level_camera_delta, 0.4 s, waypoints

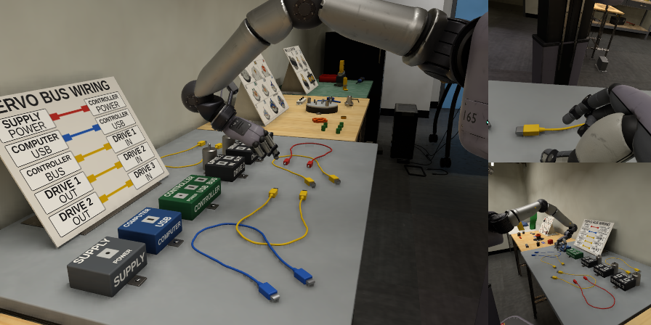R 51 273 902, 45 79 41, 68 0 -74, 21, tips 12 16 104, 13 63 106, 5 37 62, -8 34 56. Base. Camera 1209, 0 31 95, 100 0 0

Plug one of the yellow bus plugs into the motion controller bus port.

R502545476512450491501t500500500i500500500m500500500r500500500 B500500500
